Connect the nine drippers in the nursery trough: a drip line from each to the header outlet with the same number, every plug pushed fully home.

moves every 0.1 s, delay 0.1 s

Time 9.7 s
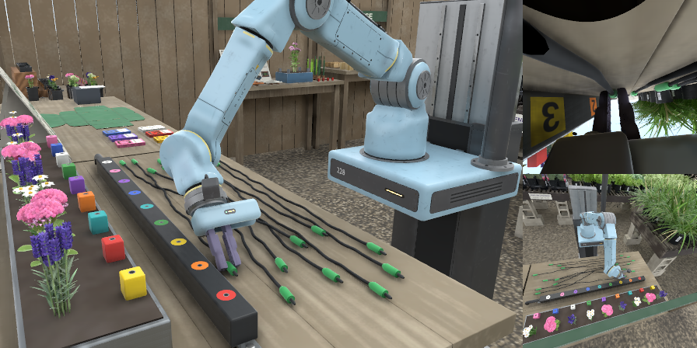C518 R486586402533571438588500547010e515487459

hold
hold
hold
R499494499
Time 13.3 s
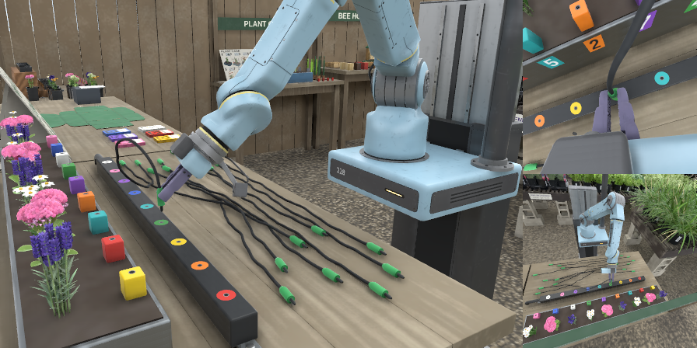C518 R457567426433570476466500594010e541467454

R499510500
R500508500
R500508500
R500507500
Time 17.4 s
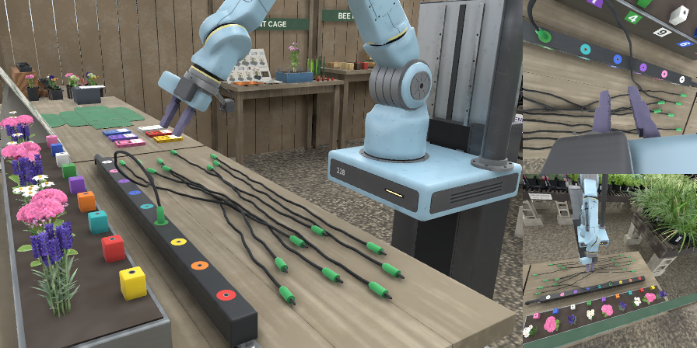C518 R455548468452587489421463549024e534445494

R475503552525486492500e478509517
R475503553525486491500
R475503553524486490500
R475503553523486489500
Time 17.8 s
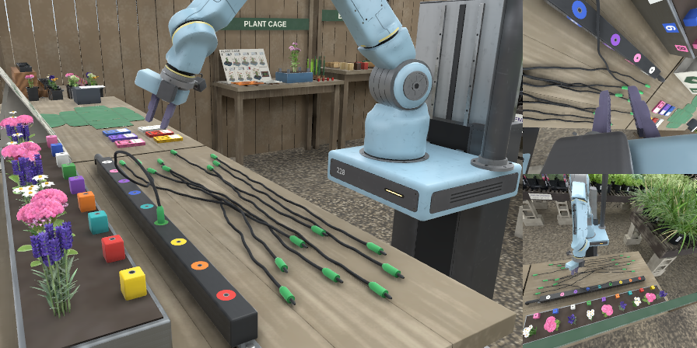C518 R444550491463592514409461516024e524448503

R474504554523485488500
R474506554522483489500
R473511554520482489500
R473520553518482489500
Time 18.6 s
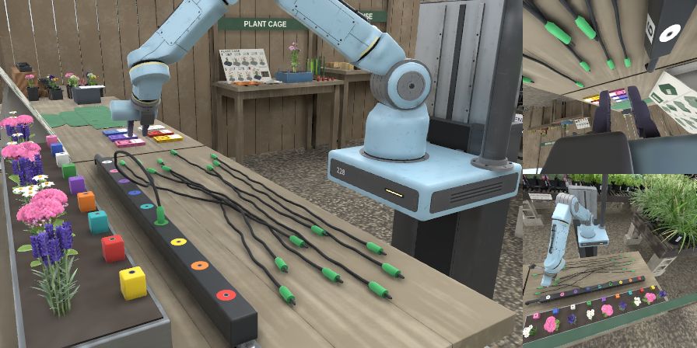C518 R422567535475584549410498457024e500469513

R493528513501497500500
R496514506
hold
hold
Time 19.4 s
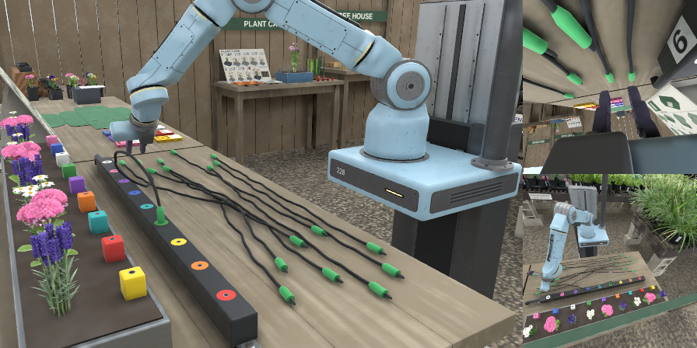C518 R419577541472582550412500452024e494479514

R499517514510498505500
R498519514510498506500
R499518508
R499512503
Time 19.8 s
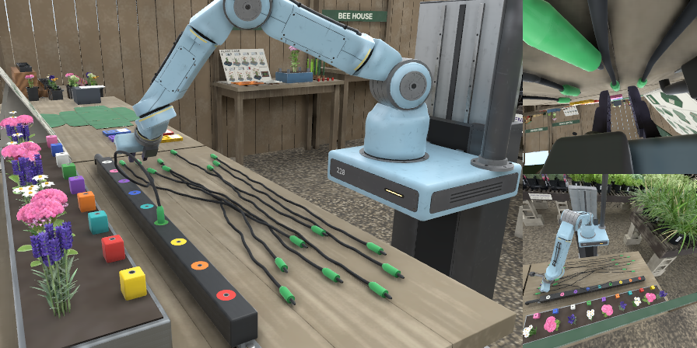C518 R419585546465572559414500449024e491486506

hold
R500502500
R500502500500500500476
hold
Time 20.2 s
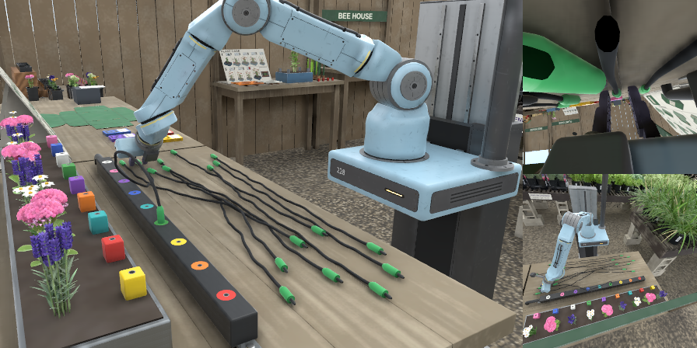C518 R419586547465572560414500449024e490488504

hold
hold
hold
hold
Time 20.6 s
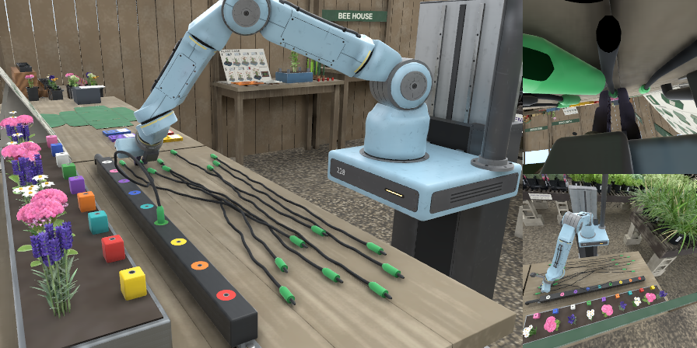C518 R419586547464572560414500449010e490488504

hold
hold
R500493499
R500482498499501500500
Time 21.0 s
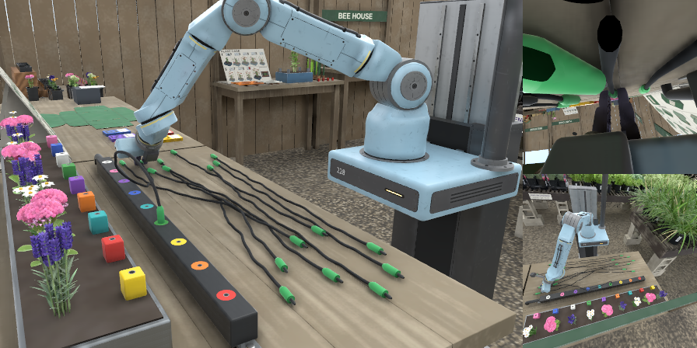C518 R419586547465572560414500449010e490488504

R501461493493507499500
R502444487485513498500
R503438484479517498500
R502440481475519499500
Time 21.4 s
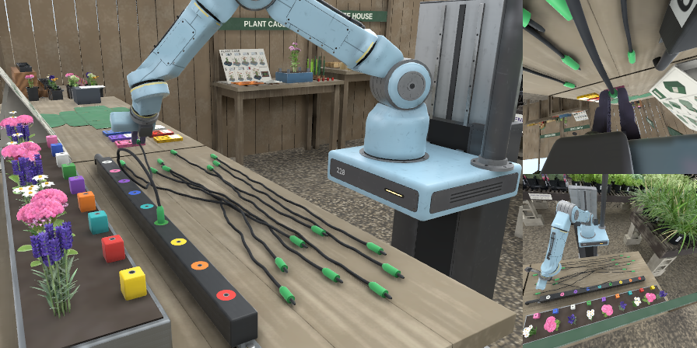C518 R419568543473581553408494461010e495477511

R502446478472520500500
R502450474472519500500
R501456468472519501500
R500462460471519502500
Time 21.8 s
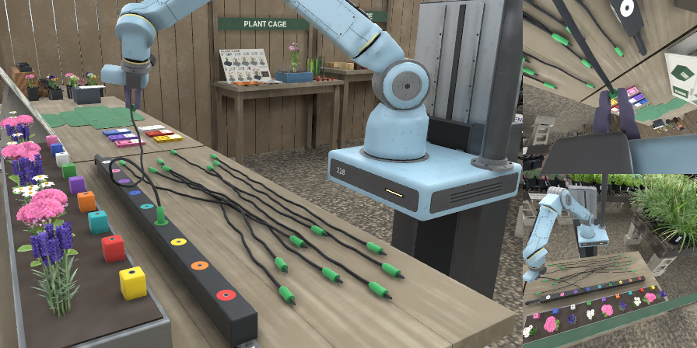C518 R420545532484596523401485494010e503465525

R500473454472518502500
R500481450473518503500
R500489447475518504500
R499494447476519504500
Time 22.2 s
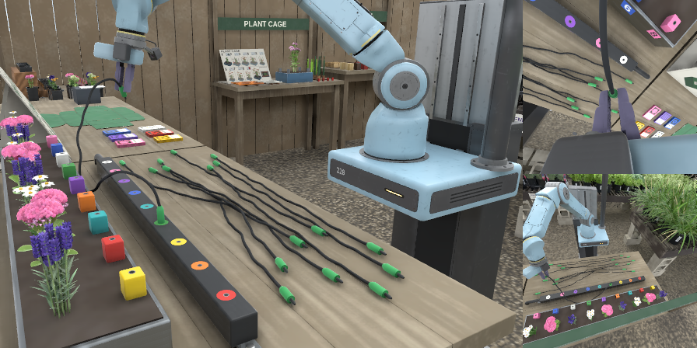C518 R420534512481597487405486528010e507460529

R498497445477520505500
R498498446479520506500
R499498445481520506500
R498499443483520507500
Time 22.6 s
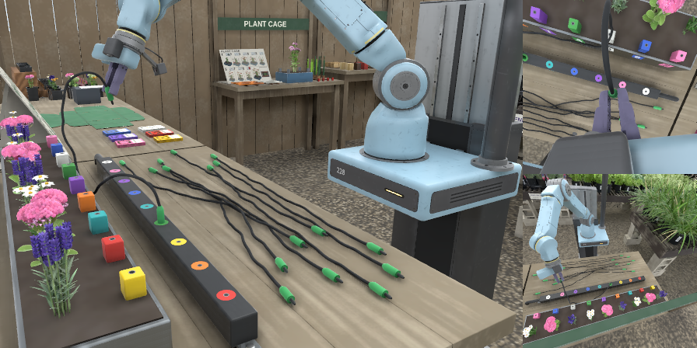C518 R419533488467587464419493559010e510457527

R496501442485521508500
R494506440487521509500
R488518443491518508500
R483529451494514507500
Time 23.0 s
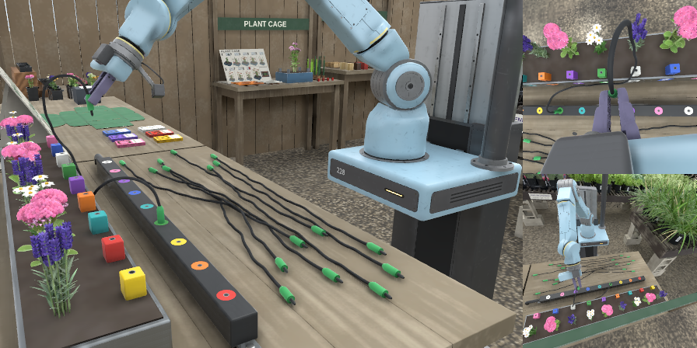C518 R417535463445574461442500581010e511456514

R482530466497509505500
R486525482
R492514494
hold
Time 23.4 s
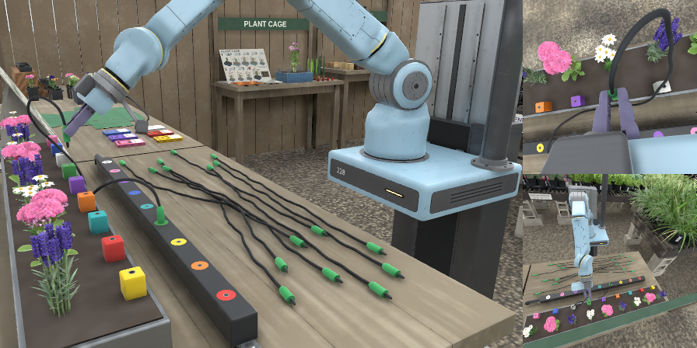C518 R411546450437569465451500587010e506466498

hold
hold
hold
R500507500500500499500
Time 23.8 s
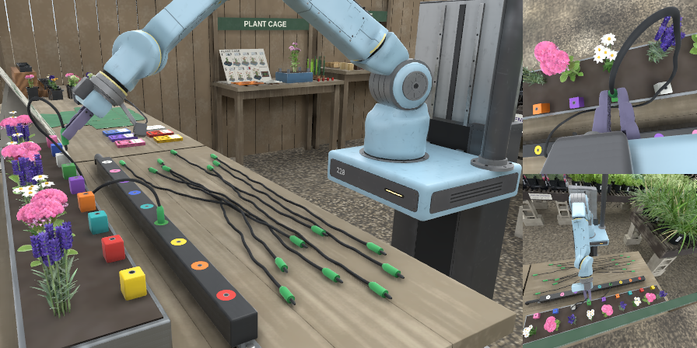C518 R411547450437569465451500587010e505467498

R499513500499500499500
R499514500
R500512500
R500511499
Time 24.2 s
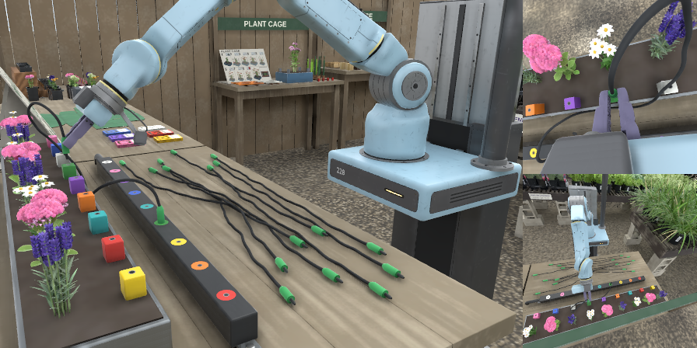C518 R410552450438570464451501587010e503469498

R500512500
R500512501500500499500
R500516500501500498500
R500518500502500497500
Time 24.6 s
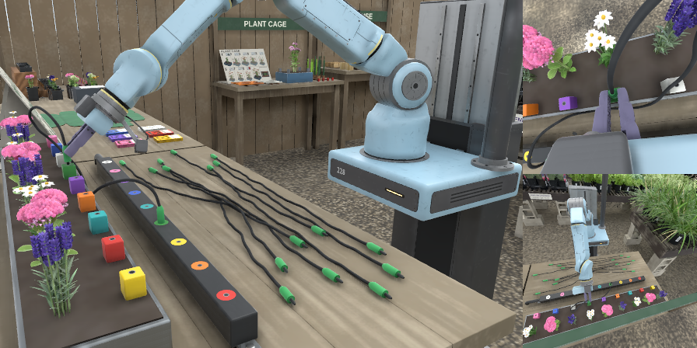C518 R411555450438570464451501587010e501471499

R501522501502500496500
R501523501
R501521501502500495500
R501522501
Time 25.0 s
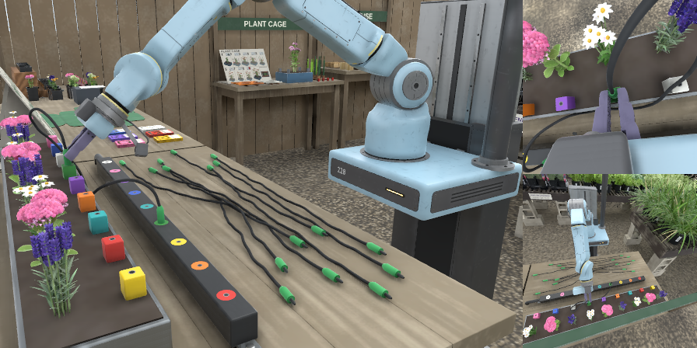C518 R411557450438569464450500587010e501473498

R501521501
R500516501501500496500
R500510501500500497500
R500504501500500498500
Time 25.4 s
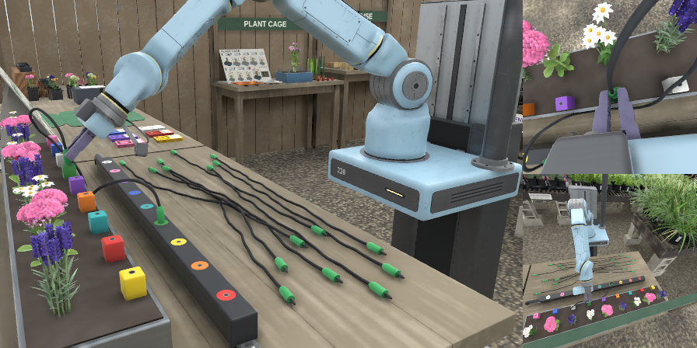C518 R411557450438570464450500587010e501473498

R499500501500500499500
R499498500
R499498501500500500500
hold
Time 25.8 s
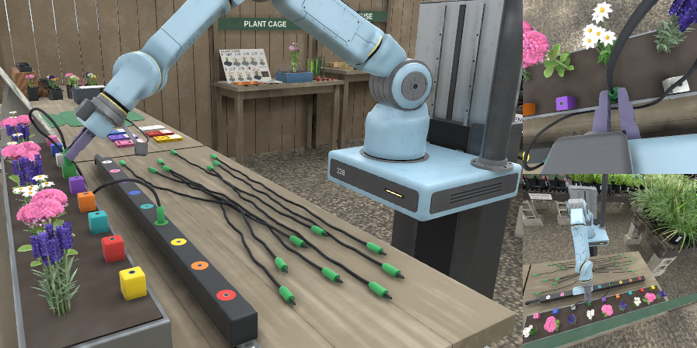C518 R411557450439570464450501587010e501472499

hold
R500499500500500501514
hold
R501499499
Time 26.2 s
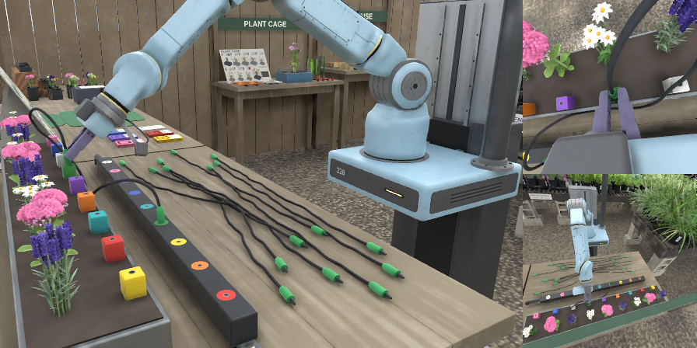C518 R411557450438570464450501587013e501472499

R504498500
R512489505
R520478510501499499500
R525468515505493499500
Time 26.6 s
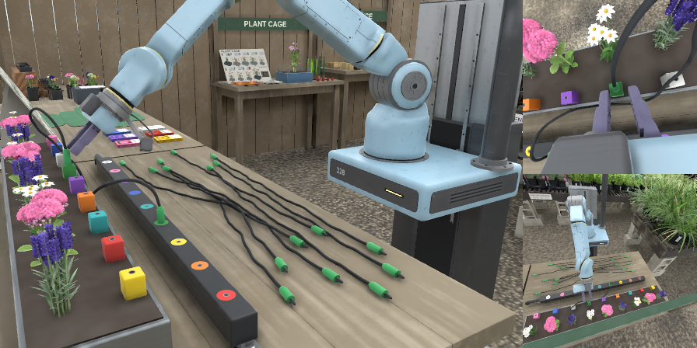C518 R414553451438570464450501587024e503469500

R528463516511486499500
R525468521517482499500
R520479526521480499500
R514494531524481498500
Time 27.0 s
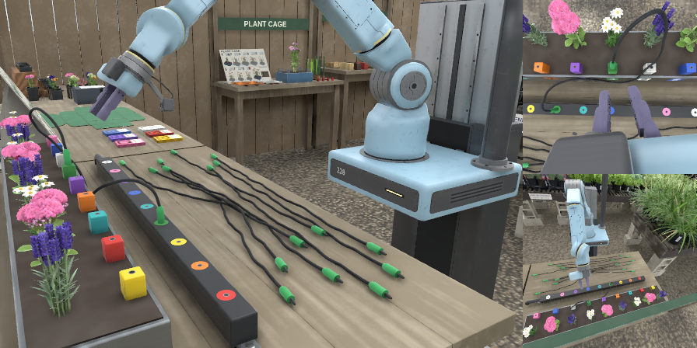C518 R425539460446577466433486573024e514456506

R511504536526482498500
R510509536527483498500
R508512536528484497500
R507512535529486496500
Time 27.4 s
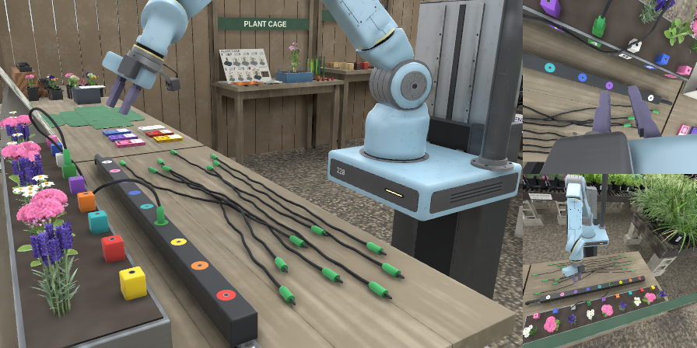C518 R430540475456589486416465542024e518452506

R506513535529487495500
R507513534529487494500
R506514534529486494500
R506515533528486493500
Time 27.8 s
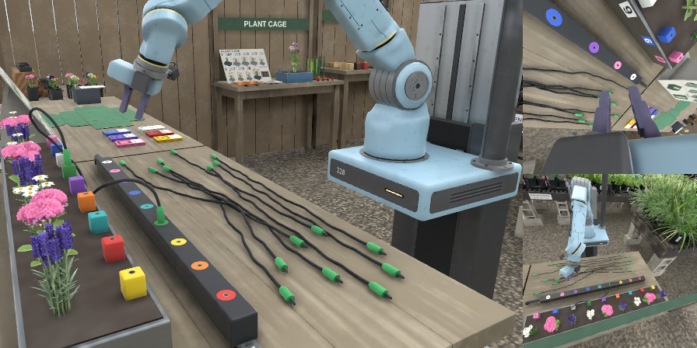C518 R433545490463591516408461507024e519453499

R506517532527485492500
R505520531526484492500
R505522530524483493500
R505525528521481493500
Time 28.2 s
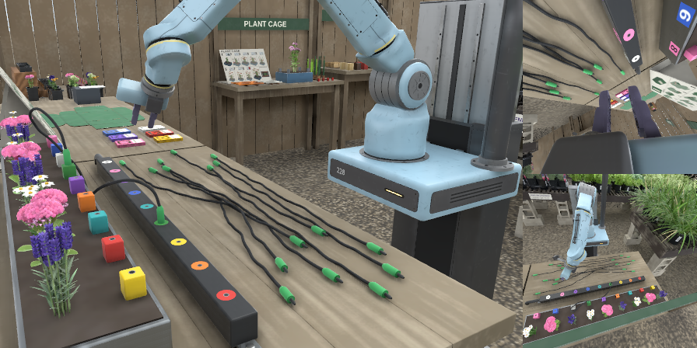C518 R435553505465583543407476472024e517458491

R505529528519480493500
R504536526516480494500
R503540524513482496500
R503537519507488498500
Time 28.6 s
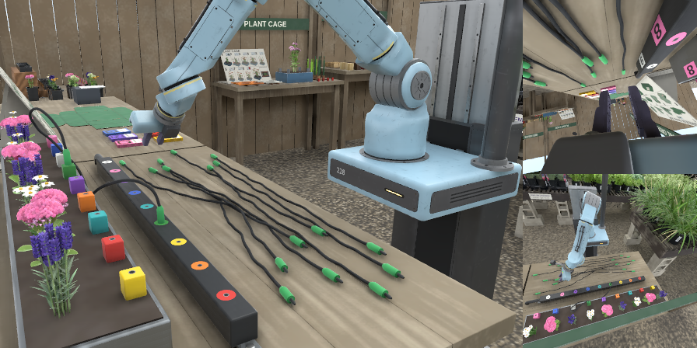C518 R437567517458574553419496441024e513466483

R503529514502496499500
R502516508
hold
hold
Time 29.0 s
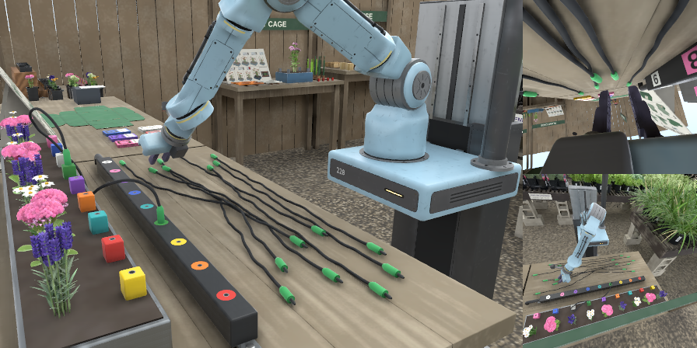C518 R438577522456572553423500436024e509477475

hold
R495504506500498500500
R490509512500497500500
R488515516500497500500
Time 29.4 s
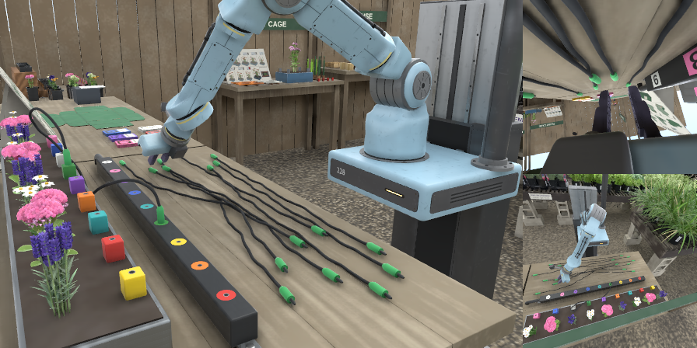C518 R436578524454572552425500434024e509478475

R488517515500497500500
R492516509
R497512504500499500500
R500505501
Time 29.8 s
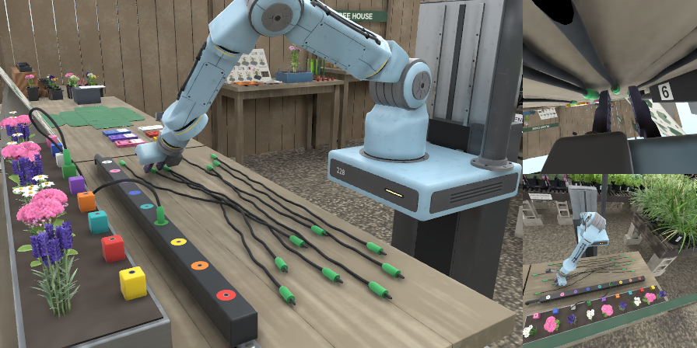C518 R432585529453572551427500432024e504487473

hold
hold
R500500500500500500476
hold
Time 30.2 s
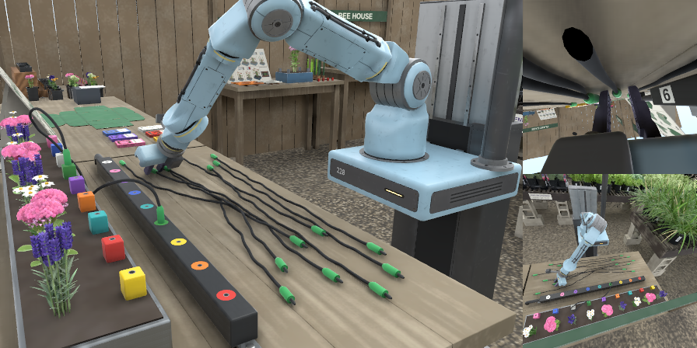C518 R432586529453572551427500432024e504490471

hold
hold
hold
hold
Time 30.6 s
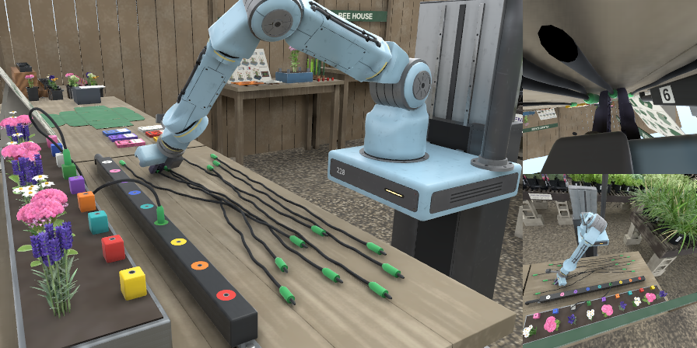C518 R432586529453572551427500432010e504490471

hold
hold
R500494500
R501486500500501500500
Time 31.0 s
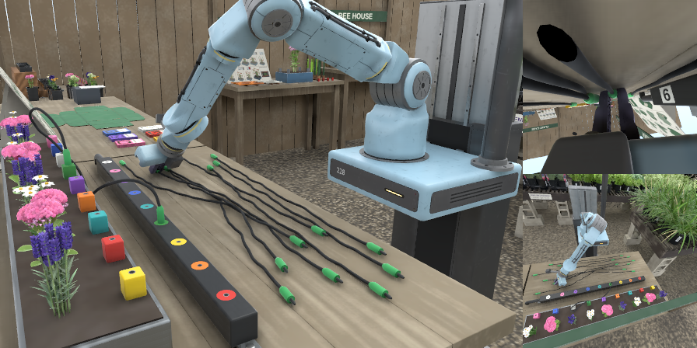C518 R432585529453572551427500432010e504490471

R506473504500505500500e506466524
R513465510500510500500e509458530
R525477517500516500500e508469524
R533498522500519500500e502489510
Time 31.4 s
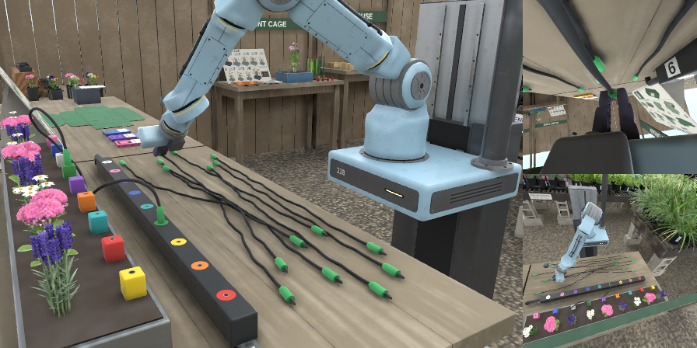C518 R436573532458572555420499440010e506476480

R527522518500515500500e493513495
R517535512500509500500e487529487
R508531505501504499500e489528488
R503518501501501499514
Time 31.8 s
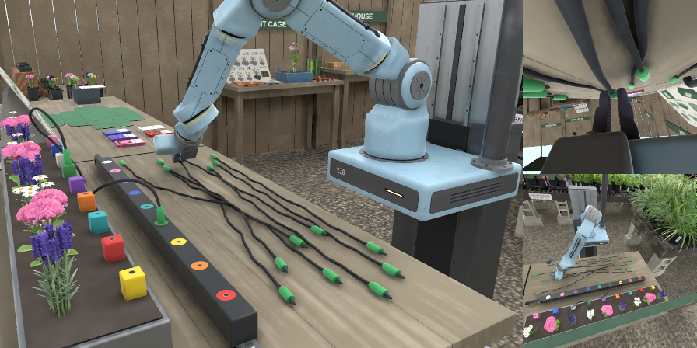C518 R446584539470572563410500456010e504480480

R501507500500500500500
R500503500
hold
hold
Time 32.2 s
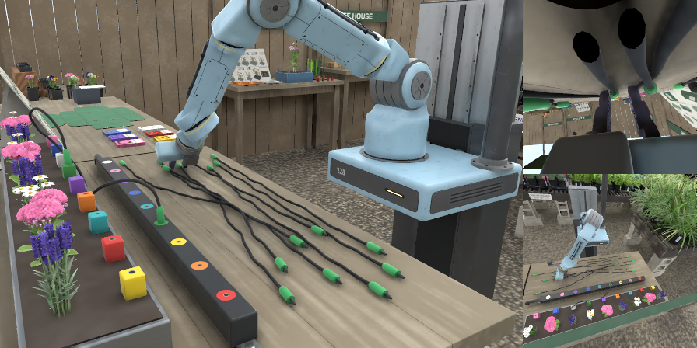C518 R447586539470571563410500457024e503484478

R500502500
R501499501
R501489501
R501478501
R500472500
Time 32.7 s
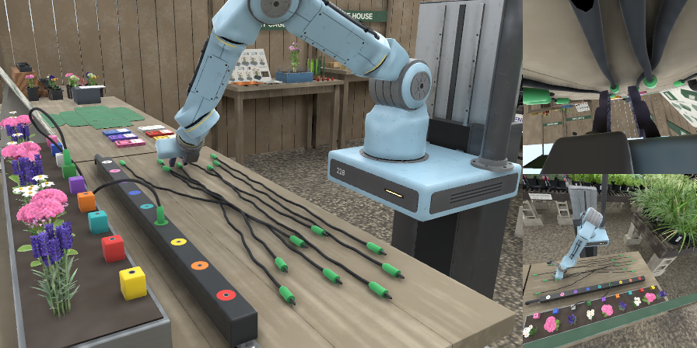C518 R447582539470572563410500457024e504482478

R500474500
R500483500
hold
hold
